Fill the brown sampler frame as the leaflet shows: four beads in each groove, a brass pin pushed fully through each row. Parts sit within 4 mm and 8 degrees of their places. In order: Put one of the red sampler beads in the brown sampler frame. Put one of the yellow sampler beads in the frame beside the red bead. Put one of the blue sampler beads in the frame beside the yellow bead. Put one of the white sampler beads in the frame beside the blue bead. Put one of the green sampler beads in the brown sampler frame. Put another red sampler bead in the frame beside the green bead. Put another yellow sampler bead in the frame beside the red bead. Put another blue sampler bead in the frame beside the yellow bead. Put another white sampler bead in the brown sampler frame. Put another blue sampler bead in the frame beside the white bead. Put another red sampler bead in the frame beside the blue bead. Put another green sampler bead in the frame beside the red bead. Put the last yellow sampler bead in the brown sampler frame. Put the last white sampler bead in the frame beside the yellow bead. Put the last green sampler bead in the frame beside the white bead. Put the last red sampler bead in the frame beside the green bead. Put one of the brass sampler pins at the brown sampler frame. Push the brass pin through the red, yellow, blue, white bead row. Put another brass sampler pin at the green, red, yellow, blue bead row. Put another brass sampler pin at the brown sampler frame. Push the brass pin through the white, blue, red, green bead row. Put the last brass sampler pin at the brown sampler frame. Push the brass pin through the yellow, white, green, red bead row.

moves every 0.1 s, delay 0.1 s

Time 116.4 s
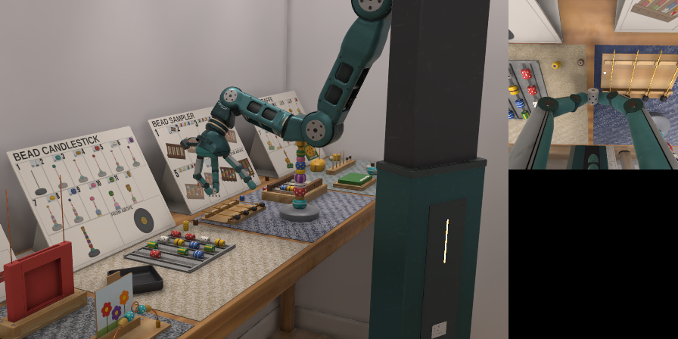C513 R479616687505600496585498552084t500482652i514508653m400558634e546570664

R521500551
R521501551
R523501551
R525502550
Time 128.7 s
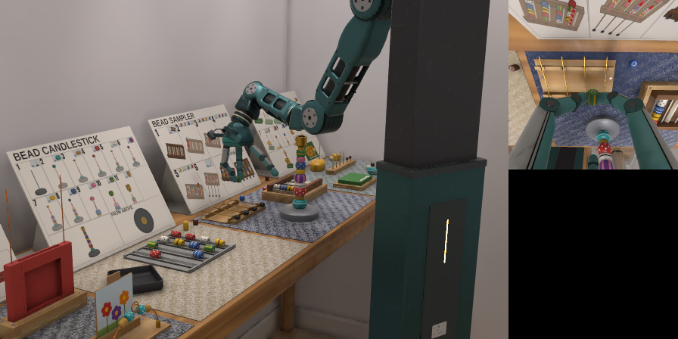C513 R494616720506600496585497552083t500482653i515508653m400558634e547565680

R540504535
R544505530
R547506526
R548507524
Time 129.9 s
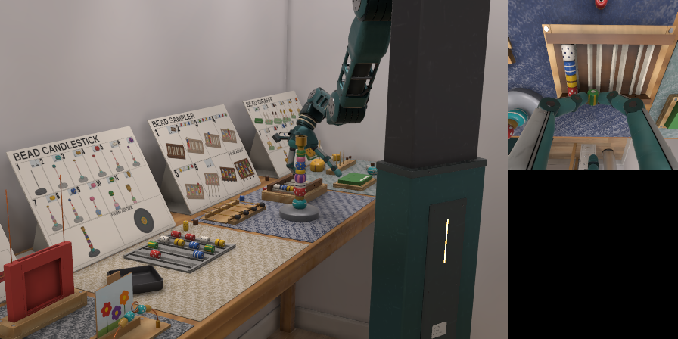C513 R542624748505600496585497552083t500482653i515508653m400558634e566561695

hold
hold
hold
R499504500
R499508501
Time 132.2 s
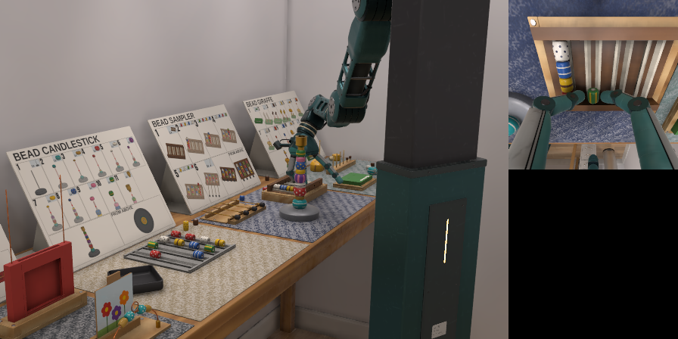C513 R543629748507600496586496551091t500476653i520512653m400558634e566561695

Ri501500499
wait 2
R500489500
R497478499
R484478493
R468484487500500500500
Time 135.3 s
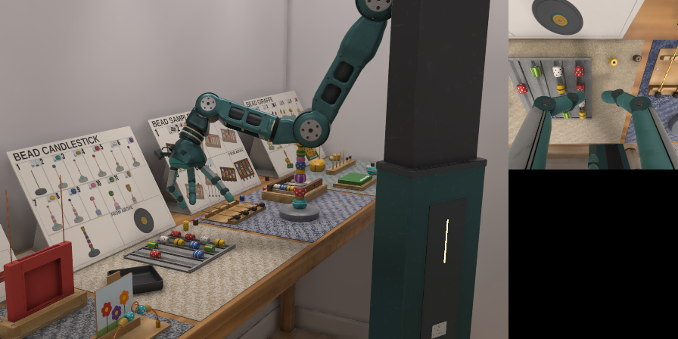C513 R462617650507600497586495551092t500477653i520512652m400558634e538569652

R482507451
R482509451
R482510451
R483511453
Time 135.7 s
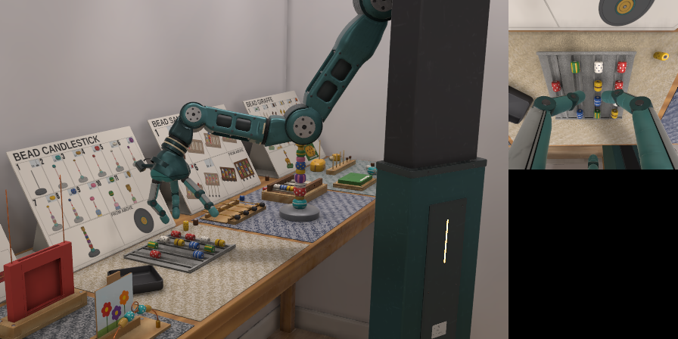C513 R453621626508600497586495551092t500477653i520512652m400558634e528563641

R487514463
R491517475
R495515488499500502500
R498509497
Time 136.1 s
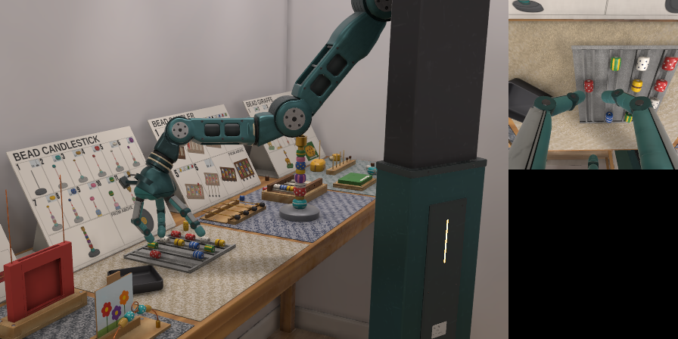C513 R448627612508600497586495551092t500477653i520512652m400558634e523559636

hold
R501501500500500500500
hold
R500500500
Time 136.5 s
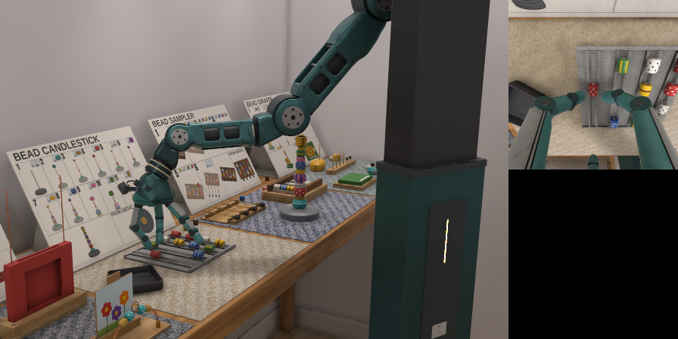C513 R448629611507600497586496551092t500477653i520512652m400558634e522558635

hold
hold
R500505500
R500511500
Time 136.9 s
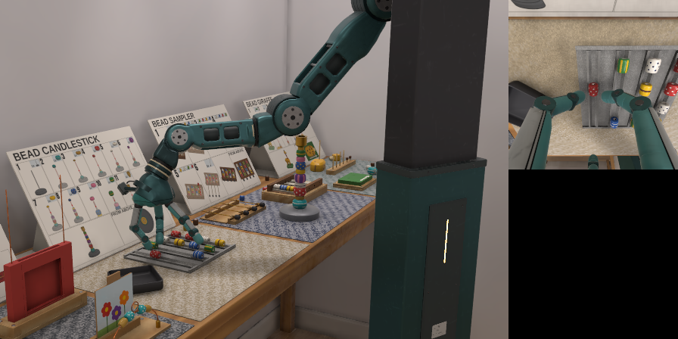C513 R447630611506600497586496551092t500477653i520512652m400558634e522558635

R501513500500499500500
R500511500
R499508500
R500504500500499501500
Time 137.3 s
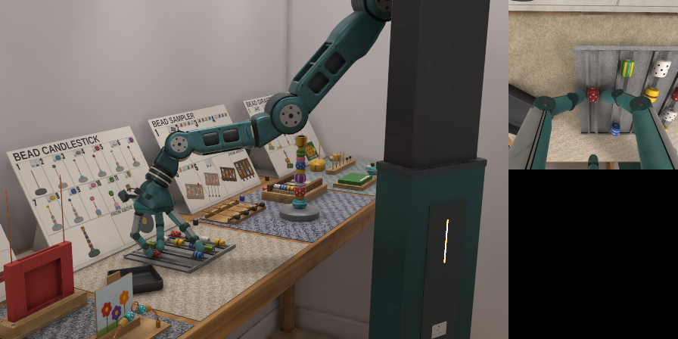C513 R448634611507600497585496552092t500477653i520512652m400558634e521557635

R501502500
hold
hold
hold
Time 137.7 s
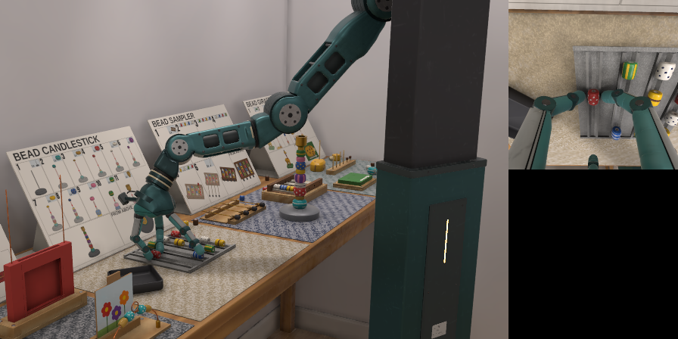C513 R448636611506600497585497553092t500477653i520512652m400558634e521557635

Rt500505500i497498501
hold
hold
Ri496498500
Ri496498499
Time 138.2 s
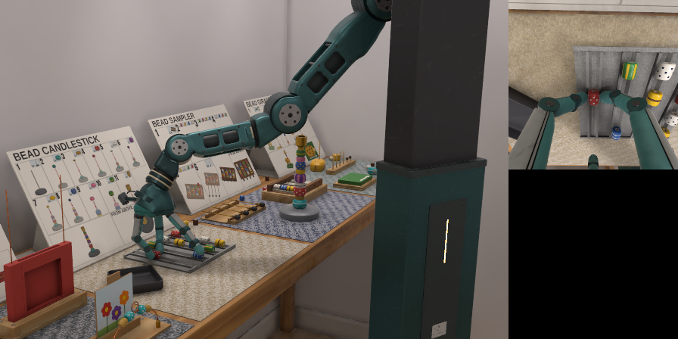C513 R448636611506600497585497553086t500481653i517510653m400558634e521557635

hold
Rt500501499i495497499
Rt500502499
Rt500503498i495497499
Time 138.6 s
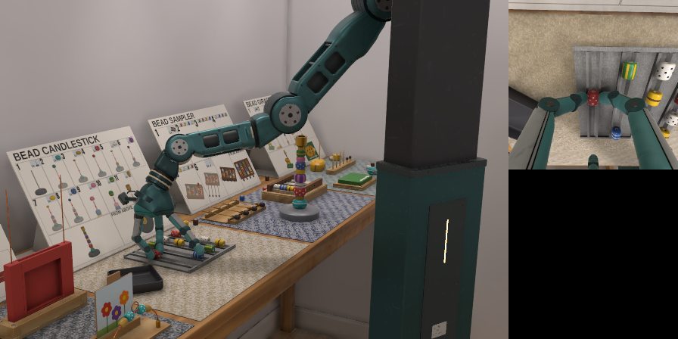C513 R448636611506600497585497553085t500481653i515509653m400558634e521557635

R500500500t500504498i494497498
Ri494496497
Rt500504499
R500498500
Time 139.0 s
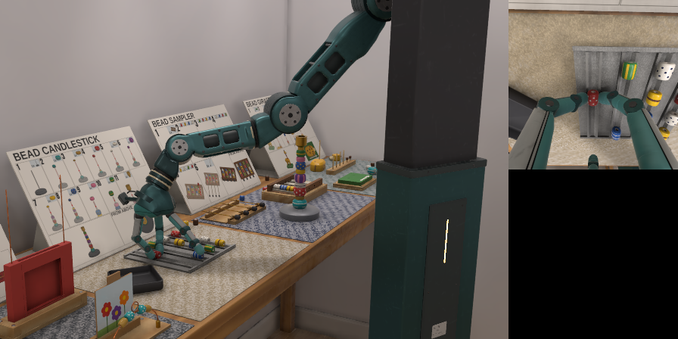C513 R448636611506600497585497553084t500482652i515509654m400558634e521557635

R500489500
R500478502
R504470510
R508469522
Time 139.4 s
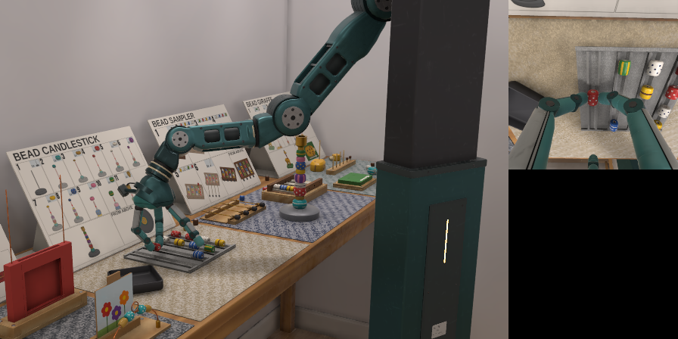C513 R448627613505600497585497553084t500482653i515508653m400558634e524560637

R513476537500501499500
R517485548
R519491553
R519492553
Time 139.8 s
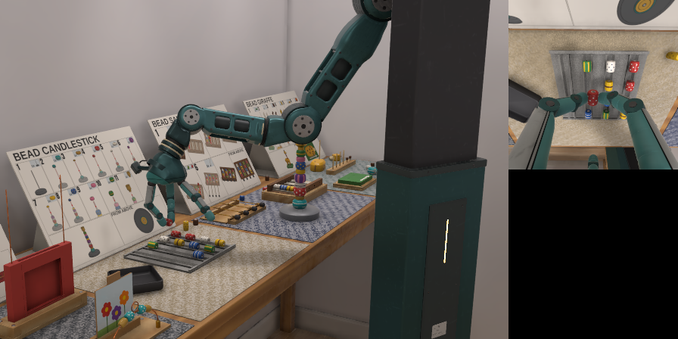C513 R454620628506600496585497552084t500482653i515508653m400558634e530565643

R519494552
R520495553
R520496553
R520497552
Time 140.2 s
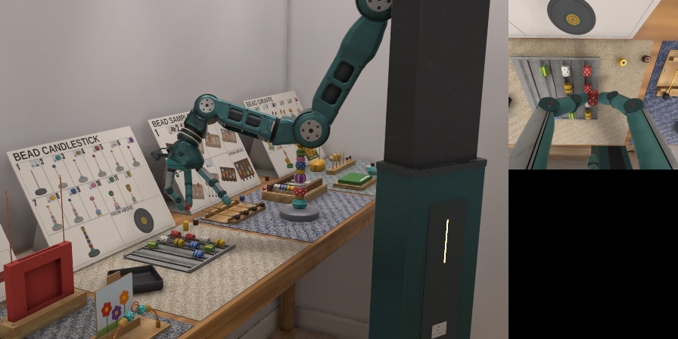C513 R463617651506600496585497552084t500482653i515508653m400558634e538569651

R520498553
R520499553
R520499552
R521499552
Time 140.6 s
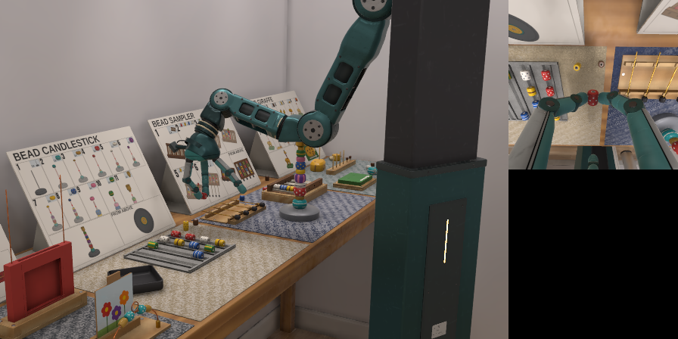C513 R472616674506600496585497552084t500482653i515508653m400558634e543570659

R522499552
R522499551
R523500551
R523500551
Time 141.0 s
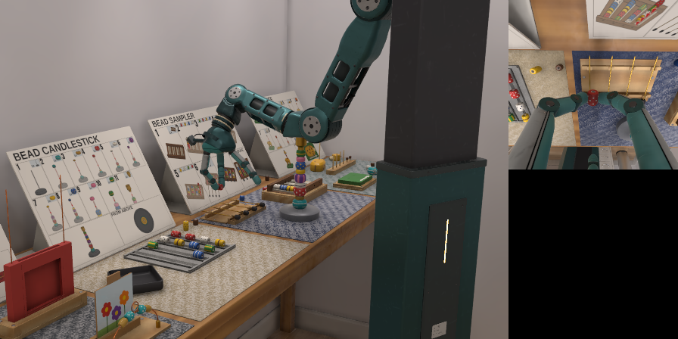C513 R481616696506600496585497552084t500482653i515508653m400558634e545569667

R525501550500501499500
R527501549
R530502547
R533502545
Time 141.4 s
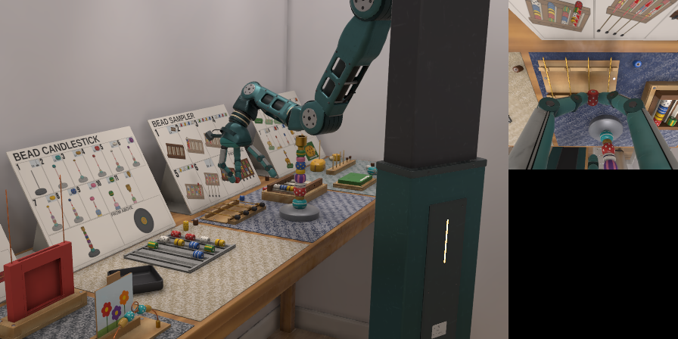C513 R493616718506600496586497552084t500482653i515508653m400558634e546566678

R537503541
R540505537
R543506534
R546507531
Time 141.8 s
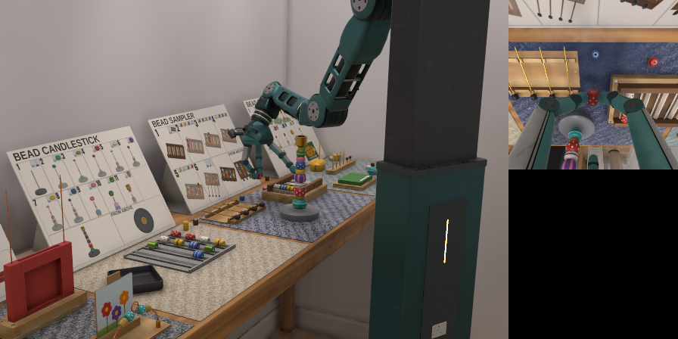C513 R512619737506600496586497552084t500482653i515508653m400558634e553562690

R547508529
R547509527
R540508522
R531506517
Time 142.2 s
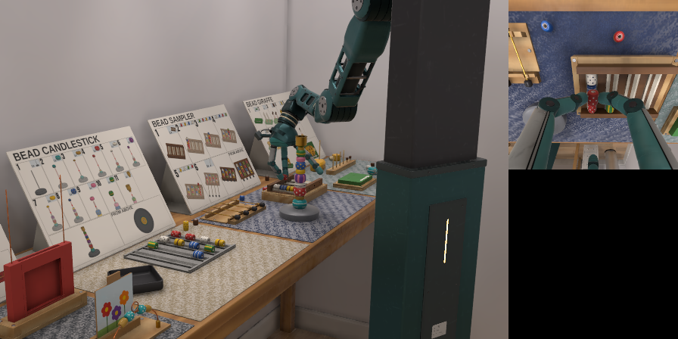C513 R530622748506600496586497552084t500482653i515508653m400558634e559560695

R519505510
R509503505
R503502502
hold
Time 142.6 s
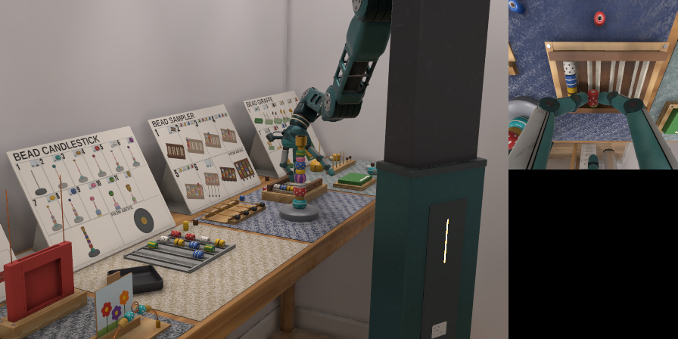C513 R537624751506600496586497552084t500482653i515508653m400558634e563558699

hold
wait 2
R500505499
R500509500
R500510500
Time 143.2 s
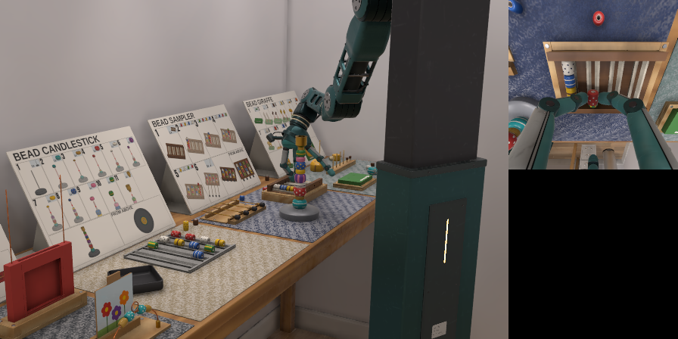C513 R537625751506600496586497552084t500482653i515508653m400558634e563558699

R500508500
R500506500
R501504500
R502503499
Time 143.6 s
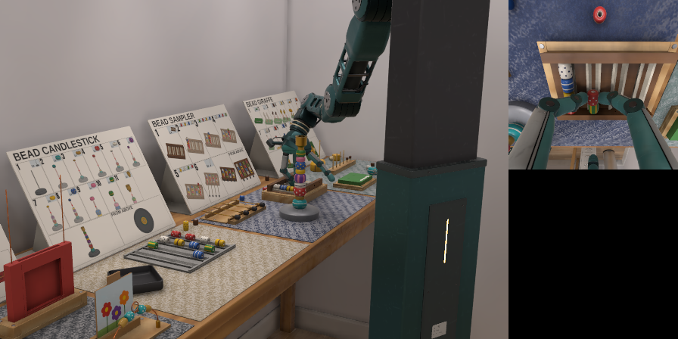C513 R537628751506600496586497552084t500482653i515508653m400558634e563558699

R502502499
hold
R501500500
hold
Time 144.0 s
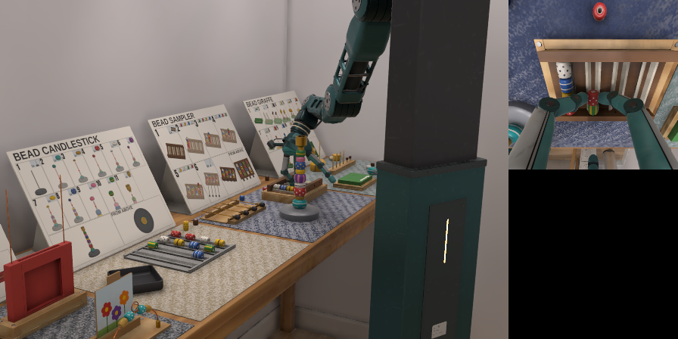C513 R538629751506600496586497552084t500482653i515508653m400558634e563558699

hold
Rt500495500i503502500
Rt500496499
Rt500496499
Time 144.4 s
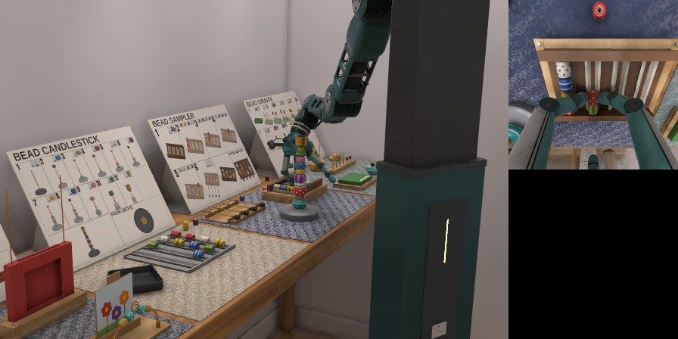C513 R538629751506600496586497552084t500481653i515509653m400558634e563558699

Rt500496500i503502500
Rt500498501i503502500
hold
Ri502501499
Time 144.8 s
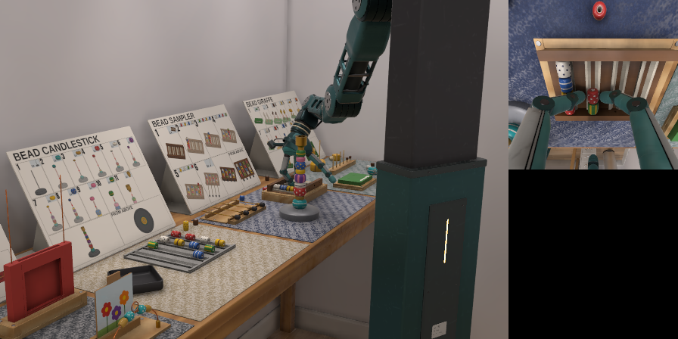C513 R538629751506600496586497552091t500476653i519511653m400558634e563558699

hold
hold
R500489499
R497478498
R485478492
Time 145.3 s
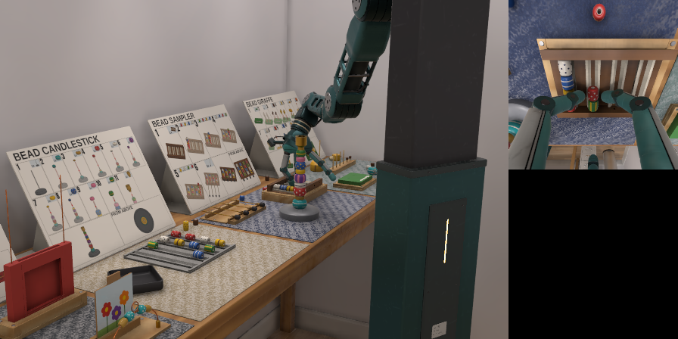C513 R538626751506600496586497552092t500476653i520512652m400558634e563558699

R471484485
R461489479
R456493476
R454495474
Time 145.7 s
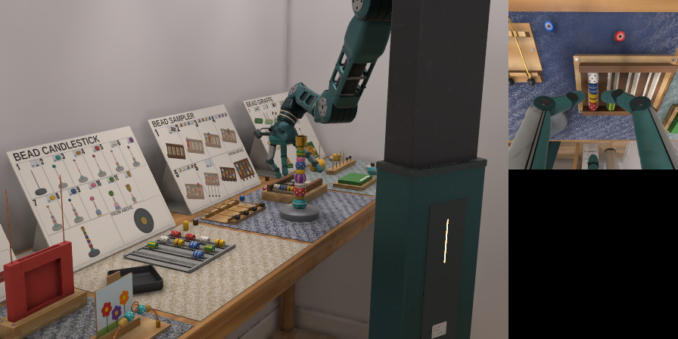C513 R525619744506600496586496552092t500476653i520512652m400558634e559561694

R455495473
R458495471
R460496468
R463497464
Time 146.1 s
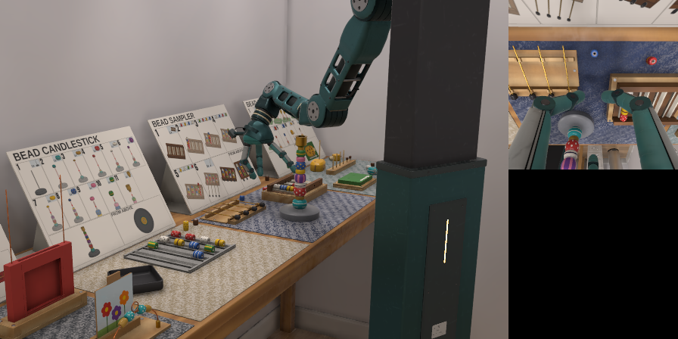C513 R505617732507600496586496552092t500476653i520512652m400558634e551563688

R466497461
R470497458
R474498455
R478499453
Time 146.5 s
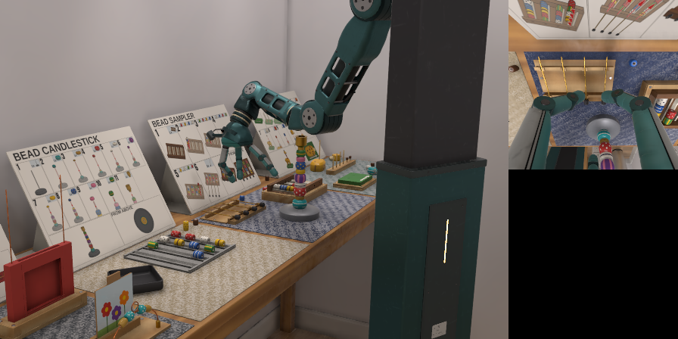C513 R490616712507600497586496552092t500476653i520512652m400558634e546567676

R479500453
R480501452
R481501452
R482501451
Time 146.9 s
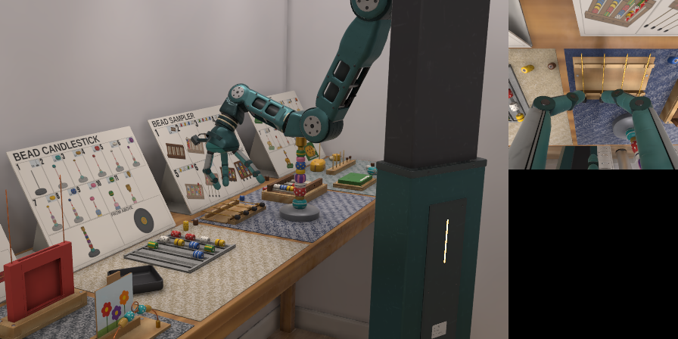C513 R482616694507600497586496552092t500476653i520512652m400558634e546569668

R482502451
R482503451
R483503451
R483505452
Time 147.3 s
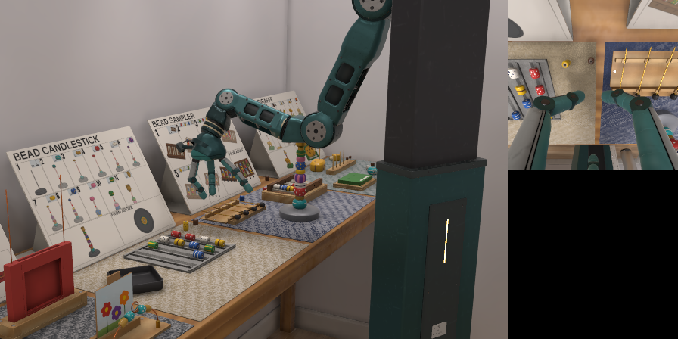C513 R473617670507600497586496552092t500476653i520512652m400558634e545571658

R483507451
R483508451500500501500
R483508452
R483509452
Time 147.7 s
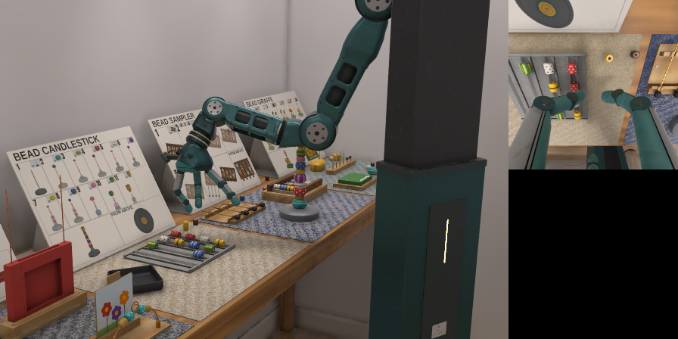C513 R465621649507600497586496551092t500476653i520512652m400558634e541570651

R484511454
R487515464
R491517475
R496514488
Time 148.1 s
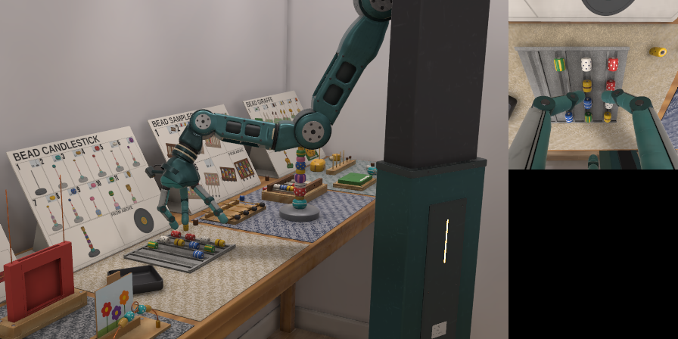C513 R460626634507600497586496551092t500476653i520512652m400558634e537569646

R499509497
hold
hold
hold
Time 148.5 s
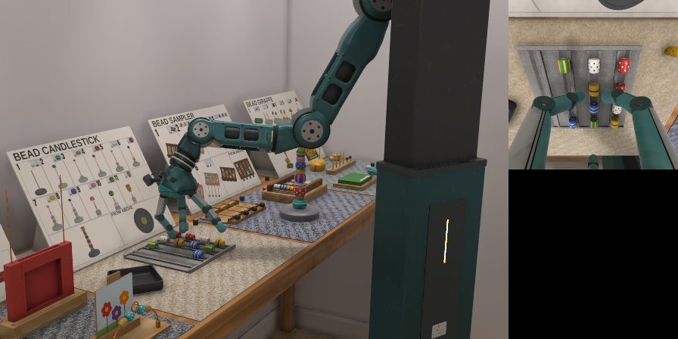C513 R459629632506600497586496551092t500476653i520512652m400558634e536568645

hold
hold
R501506500
R501512500
R501513500
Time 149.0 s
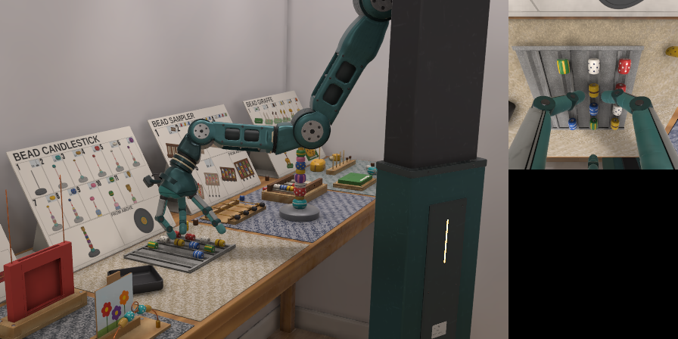C513 R459632632506600497586496552092t500476653i520512652m400558634e536568645

R501511501500499500500
R501508501
R500505500
hold
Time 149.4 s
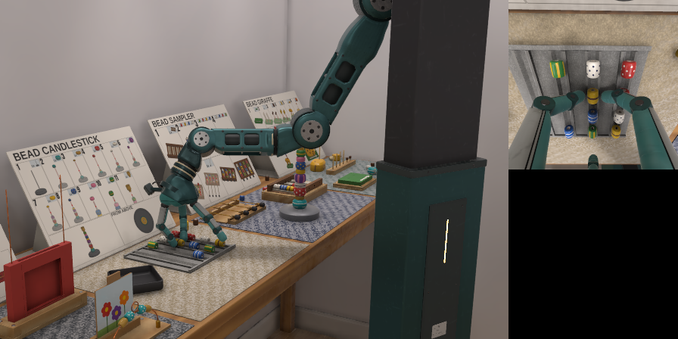C513 R459635632506600497585496552092t500476653i520512652m400558634e536568645

hold
hold
Rt500506500i497498501
R500500500
hold
